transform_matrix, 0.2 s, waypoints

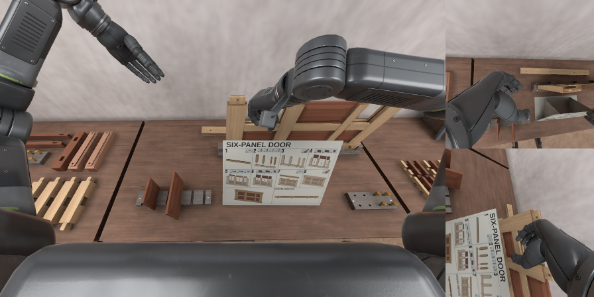R 380 -124 348, 9 -28 -96, 74 66 -13, 30, tips 15 24 124, 21 69 126, 4 69 125, -12 70 122, -28 72 109. L 508 199 439, -35 -67 -65, -78 -18 61, 50, tips 15 -14 125, 21 -79 126, 4 -79 126, -12 -80 122, -27 -82 109. Base. Head 0 55. Camera 63 0 672, 57 0 -82, 0 -100 0
right matrix: -0.671 0.736 0.089 0.380 0.692 0.664 -0.281 -0.124 -0.266 -0.127 -0.956 0.348; gripper: 0.030; thumb: 0.015 0.024 0.124; index: 0.021 0.069 0.126; middle: 0.004 0.069 0.125; ring: -0.012 0.070 0.122; little: -0.028 0.072 0.109
left matrix: 0.524 -0.776 -0.352 0.508 -0.718 -0.180 -0.672 0.199 0.458 0.605 -0.651 0.439; gripper: 0.050; thumb: 0.015 -0.014 0.125; index: 0.021 -0.079 0.126; middle: 0.004 -0.079 0.126; ring: -0.012 -0.080 0.122; little: -0.027 -0.082 0.109
base: 0.000 0.000 0.000
head: -0.001 0.958

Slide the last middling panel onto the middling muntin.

right matrix: -0.756 0.650 0.078 0.356 0.609 0.742 -0.280 -0.072 -0.240 -0.164 -0.957 0.333; index: 0.021 0.069 0.125
left matrix: 0.524 -0.775 -0.352 0.509 -0.718 -0.179 -0.673 0.199 0.459 0.605 -0.650 0.438; middle: 0.004 -0.079 0.125
